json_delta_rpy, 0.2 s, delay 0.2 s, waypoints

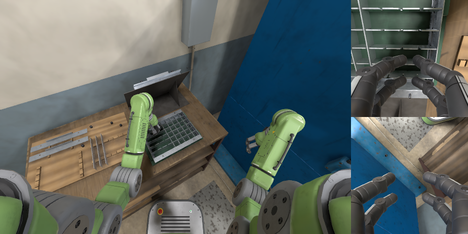R 384 -409 107, 0 0 -100, 22 97 0, 40, tips 18 -28 146, 18 28 147, -18 28 147, -18 -28 147. L 492 141 93, 1 -2 -100, -48 88 -3, 7, tips 19 11 147, 18 -12 147, -18 -12 147, -18 11 146. Base. Head 0 53. Camera 97 9 769, 60 0 -80, 0 -100 1

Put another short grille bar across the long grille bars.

{"right": {"position": {"x": -0.1, "y": -0.2, "z": 0.2}, "rotation": {"roll": 0.3, "pitch": 0.1, "yaw": 0.1}, "thumb": {"thumb_x": 0.0, "thumb_y": 0.0, "thumb_z": 0.5}, "index": {"index_x": 0.0, "index_y": 0.4, "index_z": 0.1}, "middle": {"middle_x": 0.0, "middle_y": 0.3, "middle_z": 0.1}, "ring": {"ring_x": 0.0, "ring_y": -0.4, "ring_z": 0.1}}, "left": {"position": {"x": -24.4, "y": 101.1, "z": -0.5}, "rotation": {"roll": -0.3, "pitch": 0.5, "yaw": 0.9}, "grip": 0.05, "thumb": {"thumb_x": 0.0, "thumb_y": -0.7, "thumb_z": -0.3}, "index": {"index_x": 0.0, "index_y": 0.3, "index_z": -0.4}, "middle": {"middle_x": 0.0, "middle_y": -0.3, "middle_z": 0.1}, "ring": {"ring_x": 0.0, "ring_y": 0.3, "ring_z": 0.1}}, "base": {"forward": -0.3, "left": 0.1, "turn_left": 0.0}, "head": {"pan": -0.2, "tilt": 0.0}}
